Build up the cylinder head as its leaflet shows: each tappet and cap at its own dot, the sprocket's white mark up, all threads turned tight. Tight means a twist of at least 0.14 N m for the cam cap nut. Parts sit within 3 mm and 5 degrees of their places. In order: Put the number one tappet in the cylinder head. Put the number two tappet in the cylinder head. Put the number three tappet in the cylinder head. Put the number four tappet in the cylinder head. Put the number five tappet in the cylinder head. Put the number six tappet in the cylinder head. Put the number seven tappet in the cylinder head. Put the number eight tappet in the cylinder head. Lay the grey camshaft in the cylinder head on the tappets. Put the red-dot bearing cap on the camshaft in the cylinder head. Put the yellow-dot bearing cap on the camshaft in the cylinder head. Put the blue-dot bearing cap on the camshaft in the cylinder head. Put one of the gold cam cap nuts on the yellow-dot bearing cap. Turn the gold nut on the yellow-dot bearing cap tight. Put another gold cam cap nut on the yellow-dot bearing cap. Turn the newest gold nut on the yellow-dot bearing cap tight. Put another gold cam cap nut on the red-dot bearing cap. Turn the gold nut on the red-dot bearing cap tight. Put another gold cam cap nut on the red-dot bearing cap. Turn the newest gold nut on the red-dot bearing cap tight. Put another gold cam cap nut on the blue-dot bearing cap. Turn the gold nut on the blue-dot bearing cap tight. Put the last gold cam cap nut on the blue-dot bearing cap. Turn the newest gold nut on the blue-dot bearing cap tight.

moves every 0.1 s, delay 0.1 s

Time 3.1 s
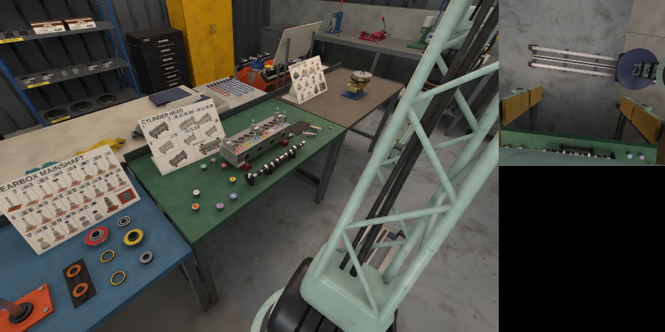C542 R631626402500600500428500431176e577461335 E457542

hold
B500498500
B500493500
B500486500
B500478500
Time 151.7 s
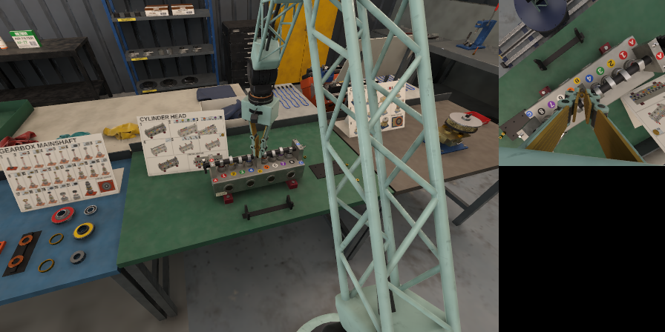C543 R509653435500600500414500552012e525480359 E484543

R500500500500541500500
R500500500500541500500
R500500500500541500500
R500500500500541500500
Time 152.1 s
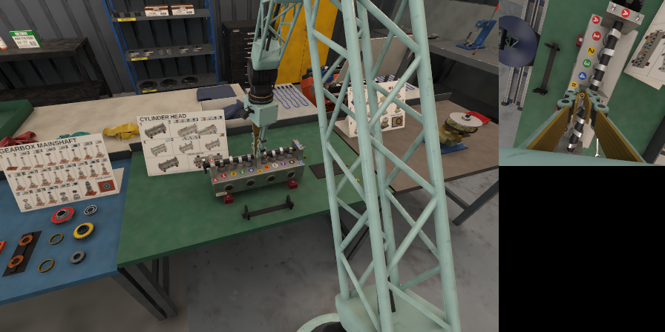C543 R509653435500600500460500592012e525480359 E484543

R500500500500541500500
R500500500500541500500
R500500500500541500500
R500500500500541500500
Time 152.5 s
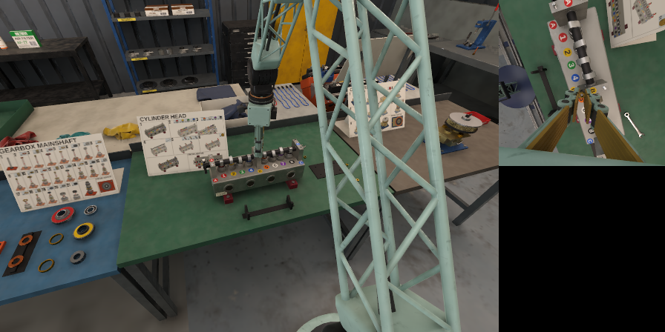C543 R509653435500600500521500598012e525480359 E484543

R500500500500542500500
R500500500500537500500
R500500500500522500500
hold
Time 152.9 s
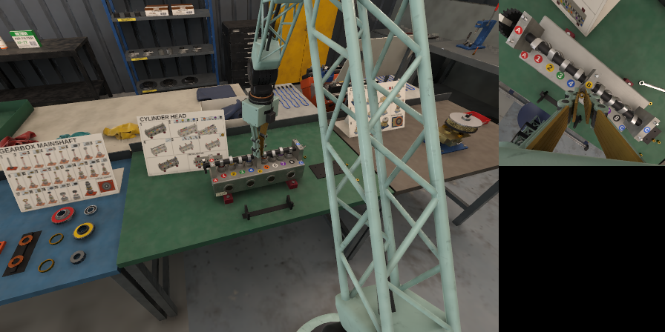C543 R509653435500600500573500568012e525480359 E484543

R500500500500501500500
hold
hold
R500500500500500500510
R500500500500500500507
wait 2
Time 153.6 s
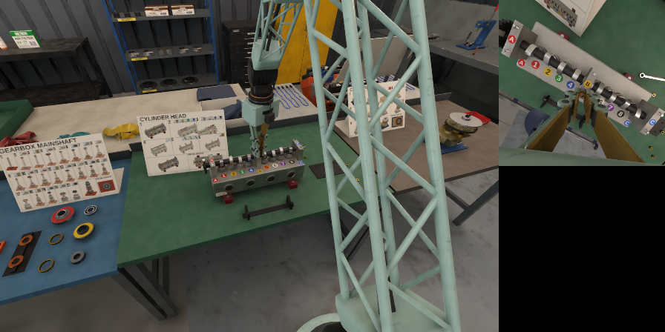C543 R509653435500600500577500563012e525480359 E484543

hold
hold
hold
hold
R500500500500496500500
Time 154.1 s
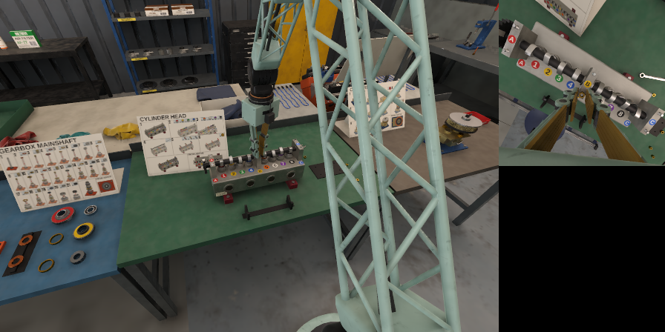C543 R509653435500600500577500563019e525480359 E484543

R500500500500481500500
R500500500500466500500
R500500500500459500500
R500500500500459500500
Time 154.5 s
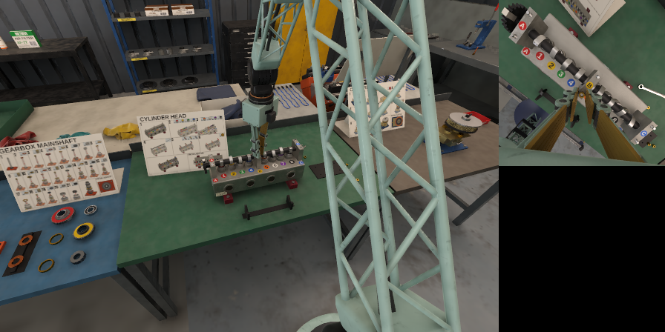C543 R509653435500600500558500582019e525480359 E484543

R500500500500459500500
R500500500500459500500
R500500500500458500500
R500500500500459500500
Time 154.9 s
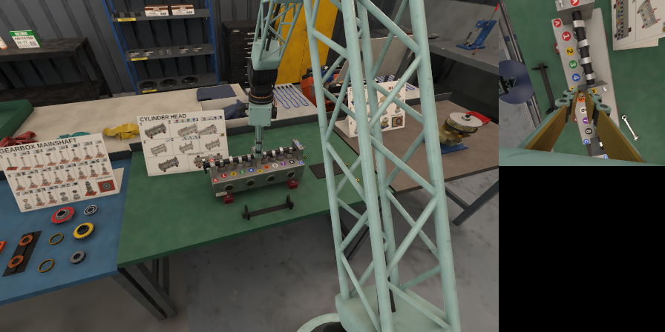C543 R509653435500600500491500600019e525480359 E484543

R500500500500459500500
R500500500500459500500
R500500500500459500500
R500500500500459500500
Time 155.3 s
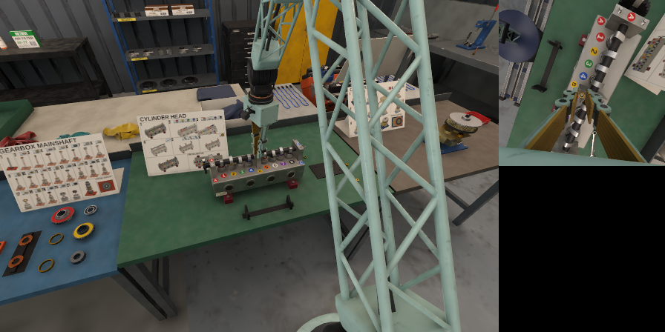C543 R509653435500600500441500580019e525480359 E484543

R500500500500459500500
R500500500500459500500
R500500500500459500500
R500500500500459500500
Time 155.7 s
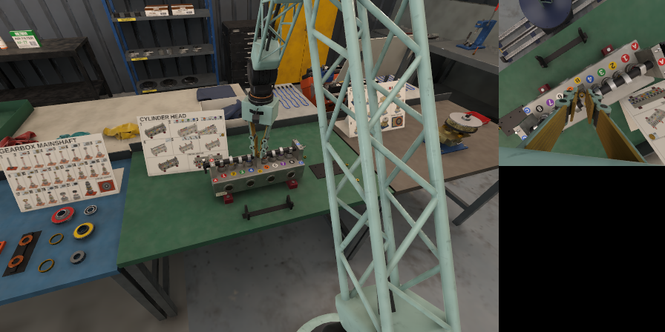C543 R509653435500600500405500531019e525480359 E484543

R500500500500459500500
R500500500500459500500
R500500500500459500500
R500500500500459500500
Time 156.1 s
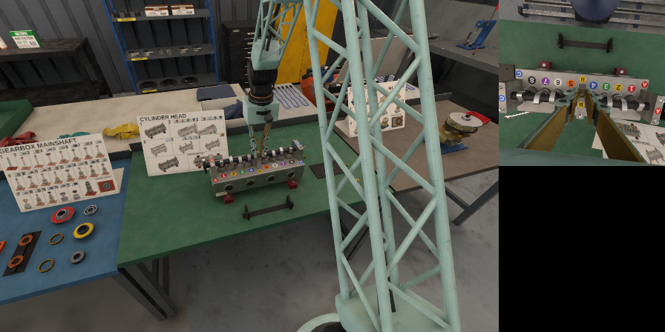C543 R509653435500600500407500462019e525480359 E484543

R500500500500459500500
R500500500500459500500
R500500500500459500500
R500500500500459500500
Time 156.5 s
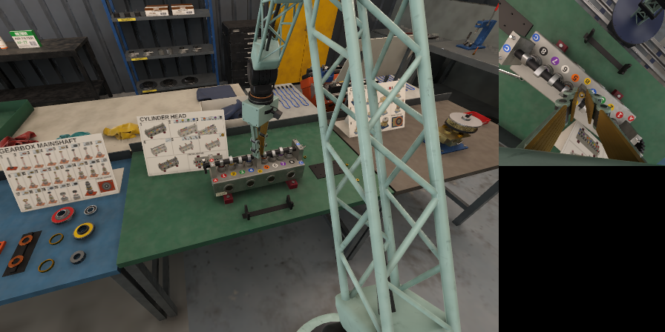C543 R509653435500600500447500415019e525480359 E484543

R500500500500459500500
R500500500500459500500
R500500500500459500500
R500500500500459500500
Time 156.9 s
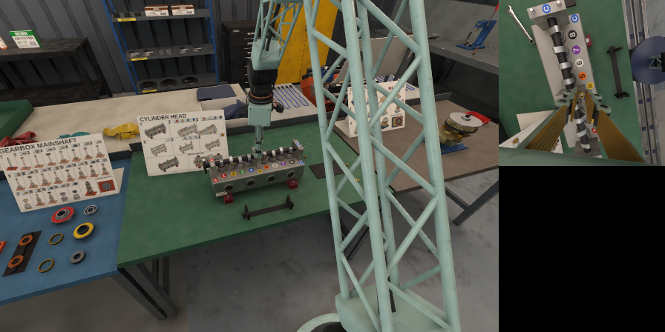C543 R509653435500600500499500400019e525480359 E484543

R500500500500459500500
R500500500500459500500
R500500500500459500500
R500500500500459500500
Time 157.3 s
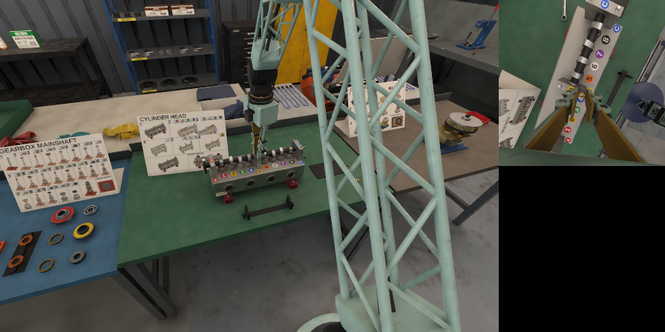C543 R509653435500600500557500418019e525480359 E484543

R500500500500459500500
R500500500500468500481
R500500500500485500500
hold
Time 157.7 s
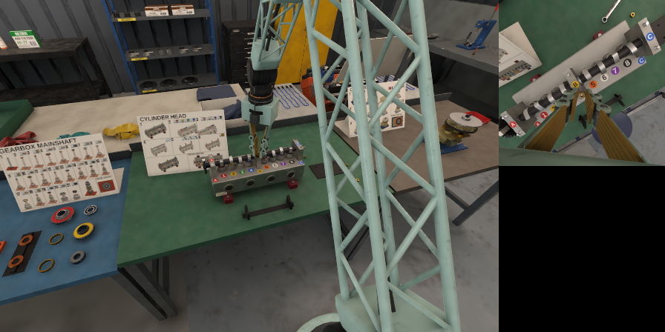C543 R509653435500600500593500462017e525480359 E484543

hold
hold
hold
R500500500500509500500
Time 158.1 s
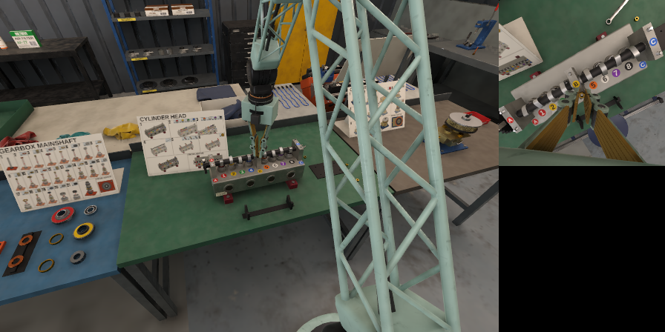C543 R509653435500600500594500465012e525480359 E484543

R500500500500526500500
R500500500500537500500
R500500500500541500500
R500500500501541500500
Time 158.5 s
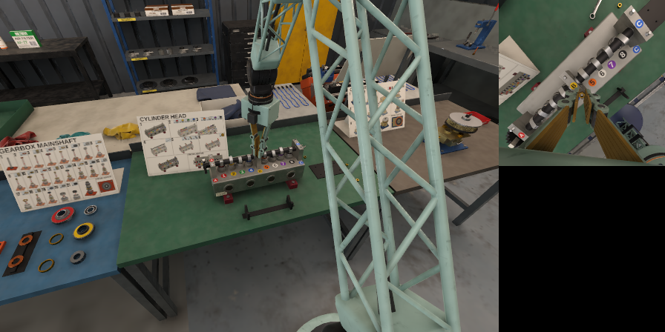C543 R509653435500600500577500436012e525480359 E484543

R500500500501541500500
R500500500500541500500
R500500500500541500500
R500500500500541500500
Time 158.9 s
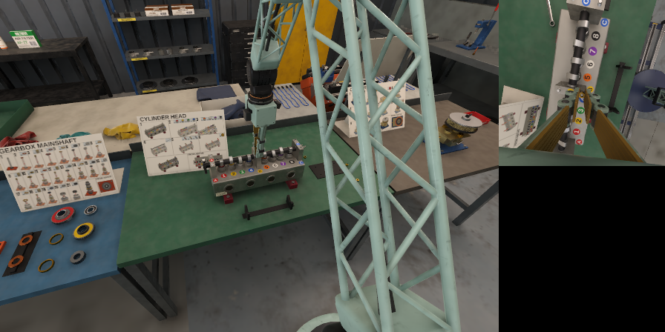C543 R509653435500600500518500402012e525480359 E484543

R500500500500541500500
R500500500500541500500
R500500500500541500500
R500500500500541500500
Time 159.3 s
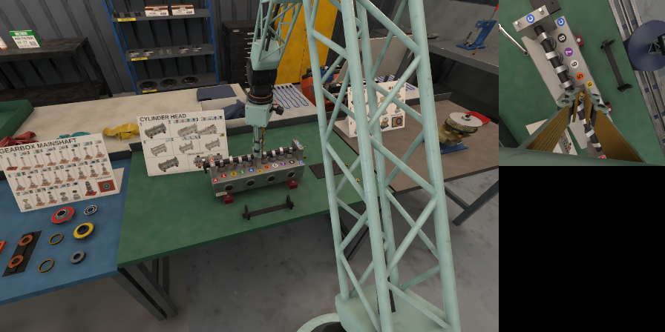C543 R509653435500600500464500407012e525480359 E484543

R500500500500541500500
R500500500500541500500
R500500500500541500500
R500500500500541500500
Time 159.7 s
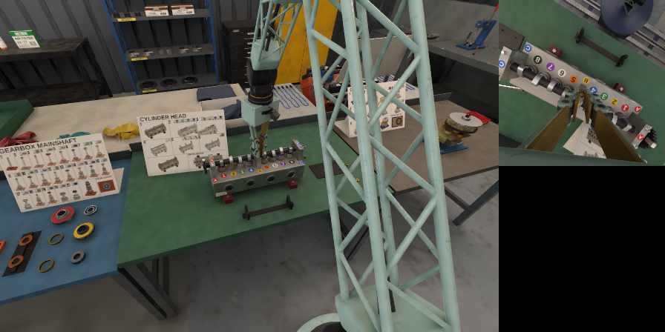C543 R509653435500600500416500445012e525480359 E484543

R500500500500542500500
R500500500500542500500
R500500500500541500500
R500500500500540500500
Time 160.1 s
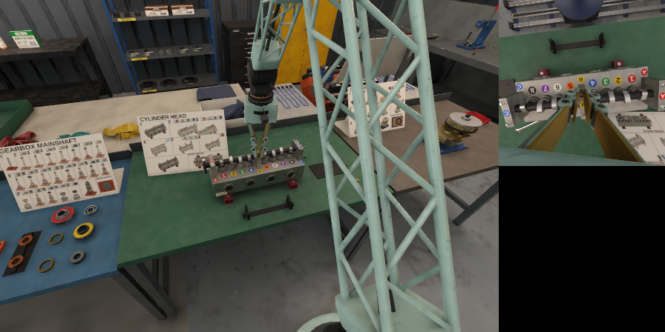C543 R509653435500600500401500513012e525480359 E484543

R500500500500541500500
R500500500500541500500
R500500500500541500500
R500500500500541500500
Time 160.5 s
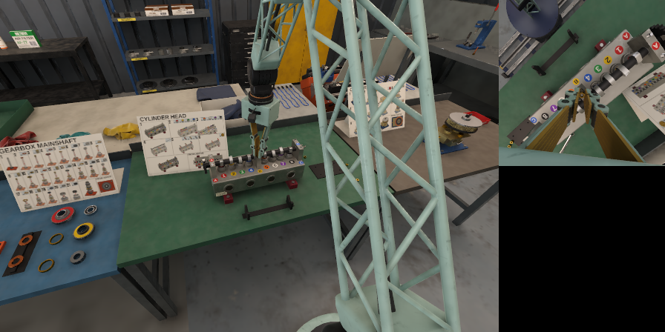C543 R509653435500600500422500562012e525480359 E484543

R500500500500541500500
R500500500500541500500
R500500500500541500500
R500500500500541500500
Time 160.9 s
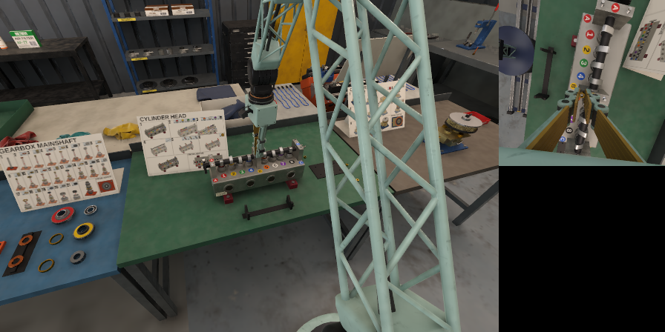C543 R509653435500600500480500598012e525480359 E484543

R500500500500541500500
R500500500500541500500
R500500500500542500500
R500500500500541500500
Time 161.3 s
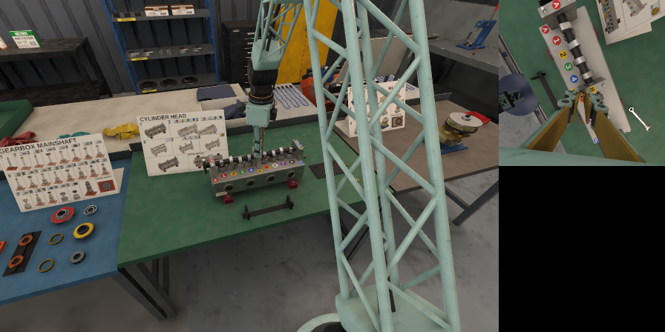C543 R509653435500600500533500594012e525480359 E484543

R500500500500539500500
R500500500500526500500
hold
hold
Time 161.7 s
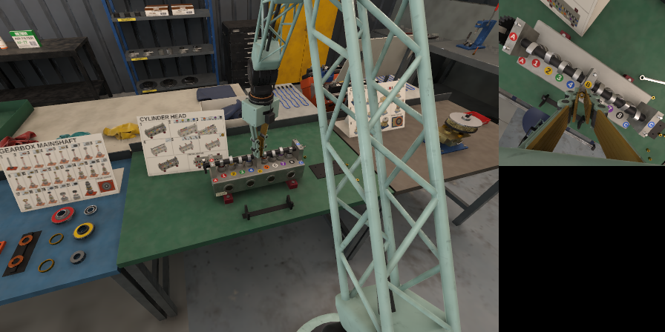C543 R509654435500600500577500564012e525480359 E484543

hold
R500500500500500500510
R500500500500500500507
hold
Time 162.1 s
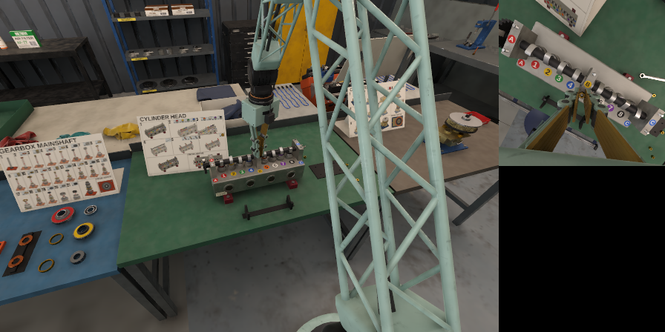C543 R509654435500600500577500563015e525480359 E484543

hold
R500500500500492500500
R500500500500476500500
R500500500500463500500
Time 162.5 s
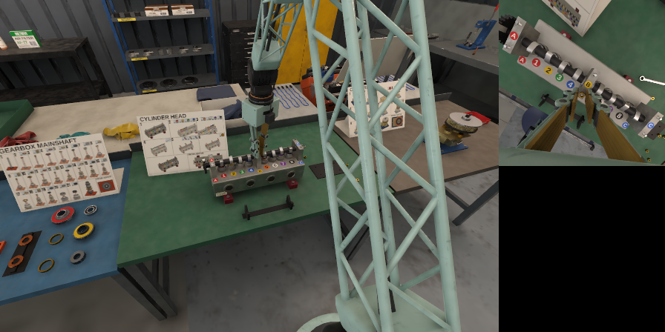C543 R509654435500600500566500575019e525480359 E484543

R500500500500459500500
R500500500500459500500
R500500500500459500500
R500500500500459500500
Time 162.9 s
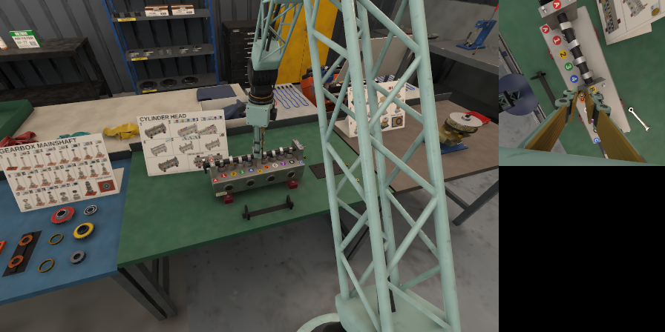C543 R509653435500600500510500600019e525480359 E484543

R500500500500459500500
R500500500500459500500
R500500500500459500500
R500500500500459500500
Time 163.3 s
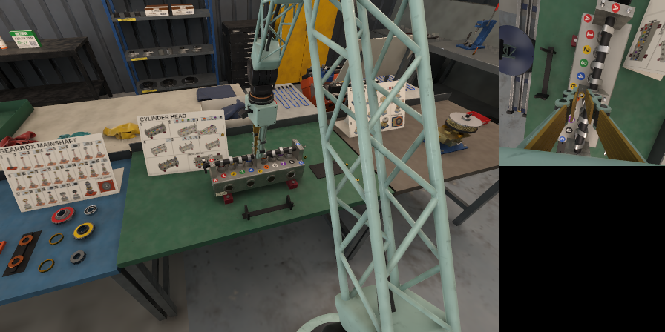C543 R509653435500600500450500587019e525480359 E484543

R500500500500459500500
R500500500500459500500
R500500500500458500500
R500500500500458500500
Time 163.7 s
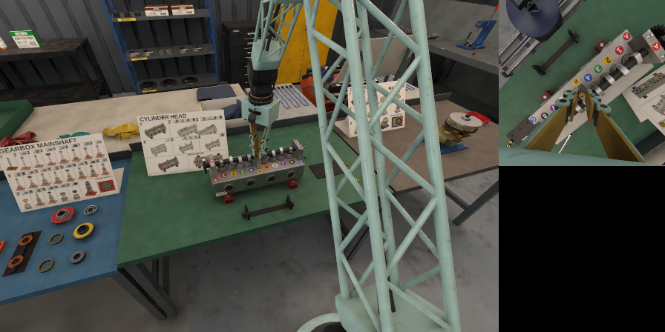C543 R509653435500600500412500548019e525480359 E484543

R500500500500459500500
R500500500500459500500
R500500500500459500500
R500500500500459500500
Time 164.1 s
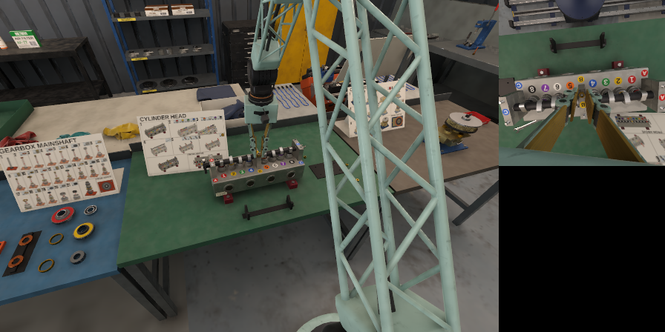C543 R509653435500600500401500487019e525480359 E484543

R500500500500459500500
R500500500500459500500
R500500500500459500500
R500500500500459500500
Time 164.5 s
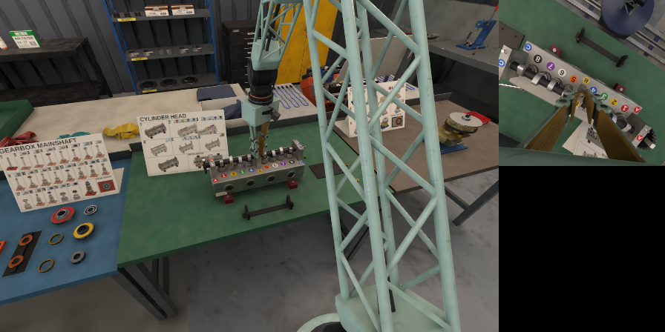C543 R509653435500600500432500427019e525480359 E484543

R500500500500459500500
R500500500500459500500
R500500500500459500500
R500500500500459500500
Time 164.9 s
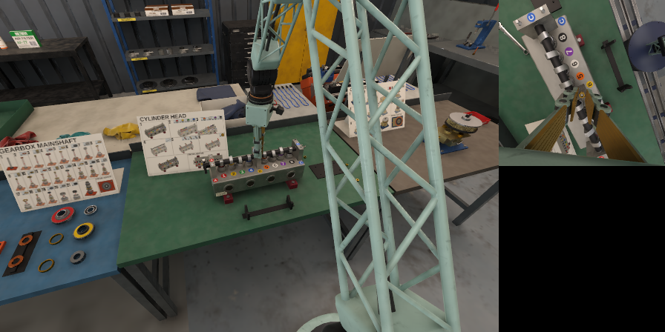C543 R509653435500600500480500402019e525480359 E484543

R500500500500459500500
R500500500500459500500
R500500500500459500500
R500500500500459500500
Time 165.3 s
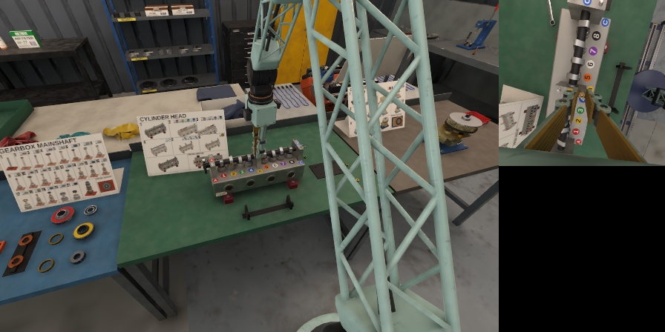C543 R509653435500600500548500412019e525480359 E484543

R500500500500459500500
R500500500500459500500
R500500500500460500481
R500500500500473500500
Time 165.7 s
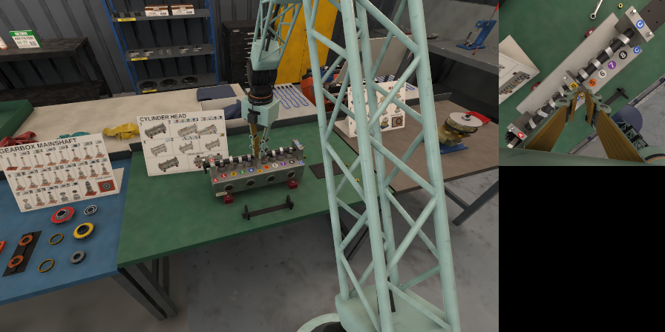C543 R509653435500600500586500450019e525480359 E484543

R500500500500489501500
hold
R500500500500501500500
hold
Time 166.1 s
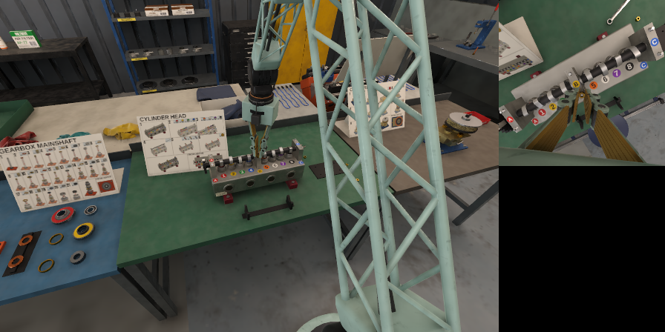C543 R509654435500600500594500465012e525480359 E484543

R500500500500502500500
R500500500500514500500
R500500500500529500500
R500500500500538500500
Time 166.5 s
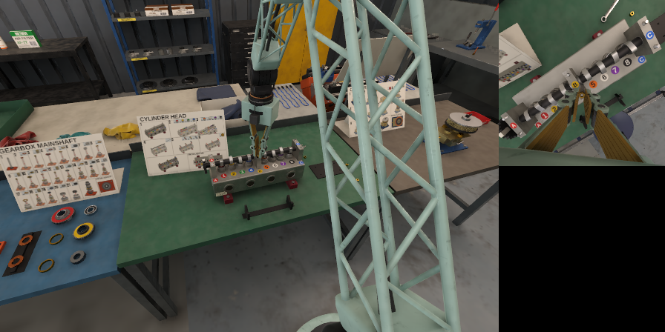C543 R509654435500600500587500451012e525480359 E484543

R500500500500540500500
R500500500500540500500
R500500500500540500500
R500500500500540500500
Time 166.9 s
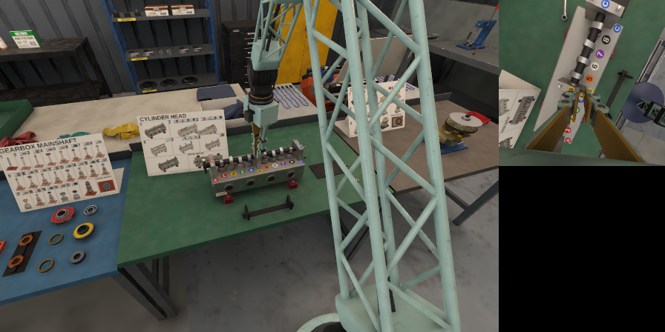C543 R509654435500600500544500410012e525480359 E484543

R500500500500540500500
R500500500500540500500
R500500500500540500500
R500500500500540500500
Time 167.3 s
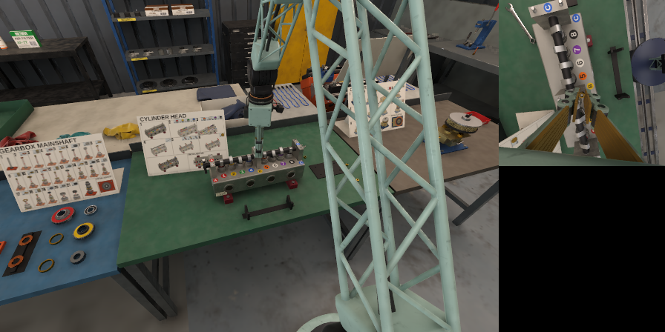C543 R509654435500600500485500401012e525480359 E484543

R500500500500539500500
R500500500500540500500
R500500500500540500500
R500500500500540500500
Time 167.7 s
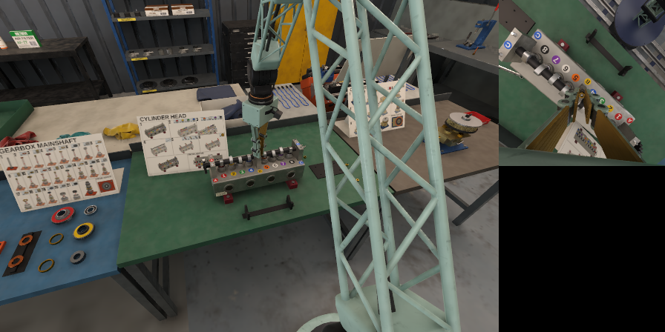C543 R509654435500600500432500427012e525480359 E484543

R500500500500540500500
R500500500500540500500
R500500500500540500500
R500500500500540500500
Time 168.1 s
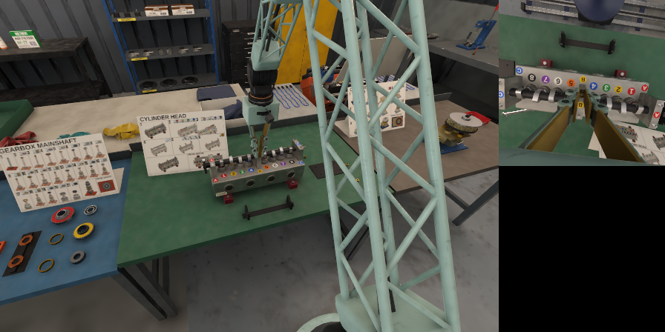C543 R509654435500600500401500486012e525480359 E484543

R500500500500540500500
R500500500500540500500
R500500500500540500500
R500500500500539500500
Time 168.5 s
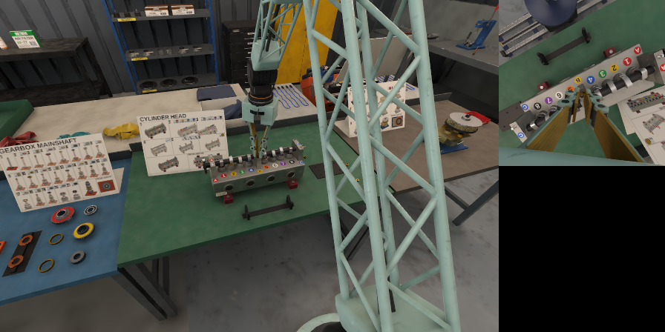C543 R509654435500600500408500539012e525480359 E484543

R500500500500540500500
R500500500500540500500
R500500500500540500500
R500500500500540500500
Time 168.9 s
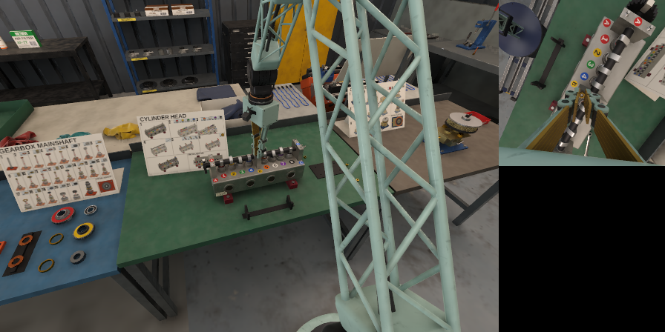C543 R509654435500600500453500588012e525480359 E484543

R500500500500537500500
R500500500500531500500
R500500500500527500500
R500500500500526500500
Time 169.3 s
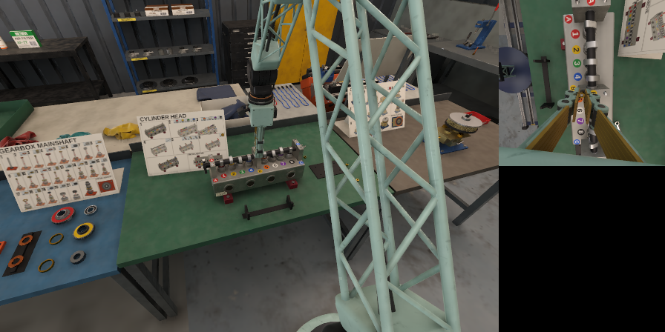C543 R509654435500600500500500600012e525480360 E484543

R500500500500527500500
R500500500500527500500
R500500500500521500500
R500500500500511500500
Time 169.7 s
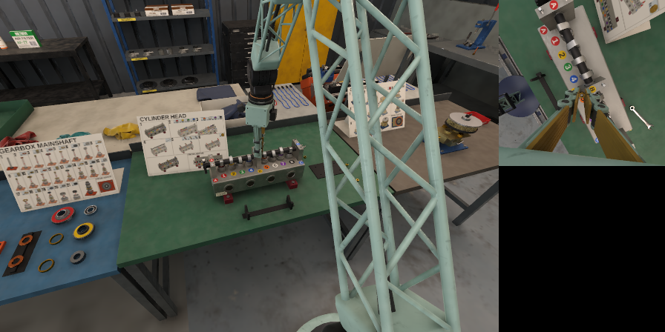C543 R509654435500600500534500594012e525480360 E484543

hold
R500500500500502500500
hold
R500500500500502500512
hold
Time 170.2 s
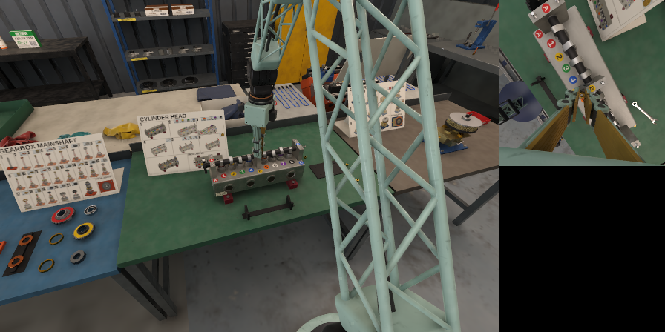C543 R509654435500600500537500593012e525480360 E484543

hold
hold
R501495500500499500500
R502486501500497500500
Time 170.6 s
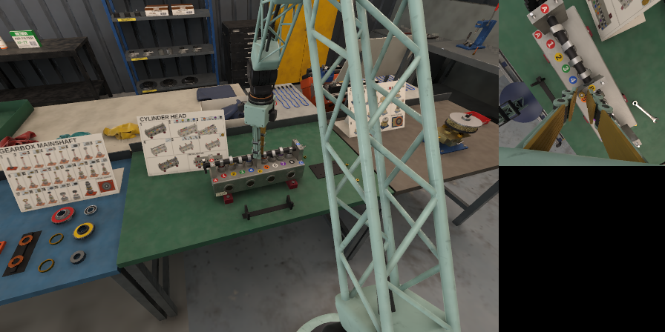C543 R509654435500600500538500593024e525480359 E484543

R512480509500491500500
R528482522500481500500
R542487532499473500500
R548492536499469500500
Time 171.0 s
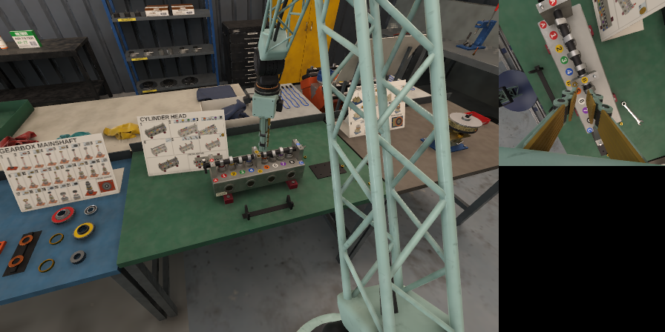C543 R519646443500600500513500599024e531479359 E484543

R550494537500468500500
R552495538501467500500
R552497539501467499500
R553501539502467499500
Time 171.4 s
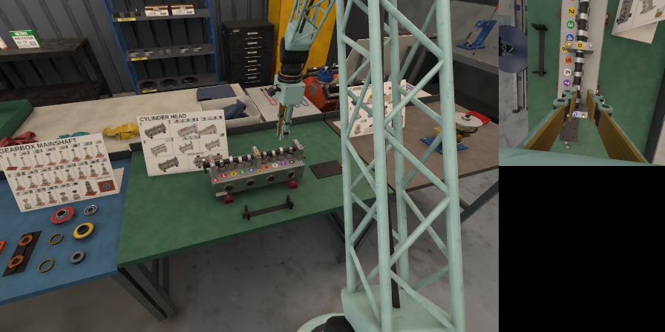C543 R541643459499600499464501593024e544485368 E484543

R551511539502466499500
R549521536502467499500
R544534533502467499500
R538546528502467498500
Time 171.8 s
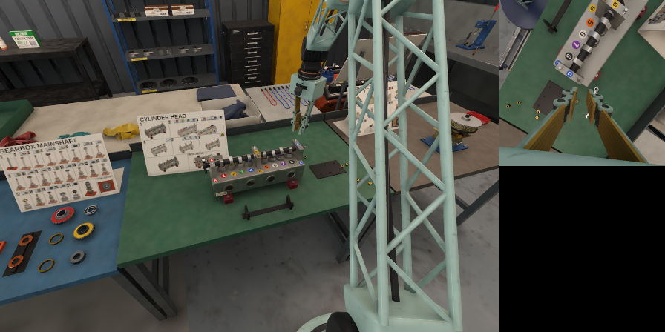C543 R560649473498600498428500569024e553494376 E484543

R531553523503466498500
R525559519503467499500
R520559515503468499500
R516557512503470499500
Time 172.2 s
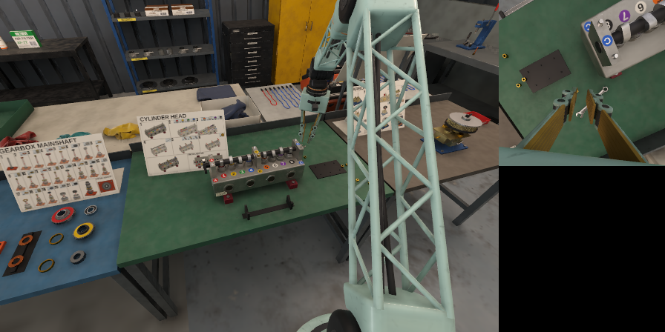C543 R572671482498600498404499526024e562512390 E484543

R511549508503474499500
R507536505502482499500
R502522503502489498500
R500509501
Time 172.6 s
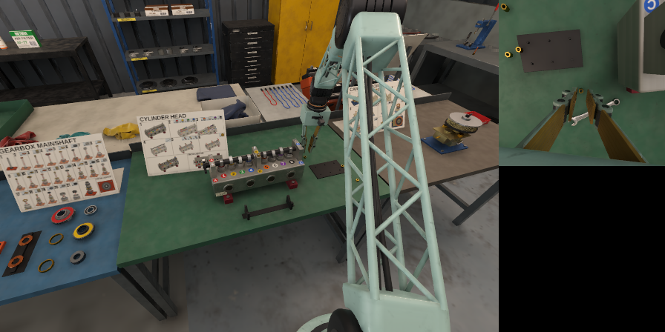C543 R577690486499600498400499491024e565528399 E484543

R499502499502499499500
hold
hold
R500506500
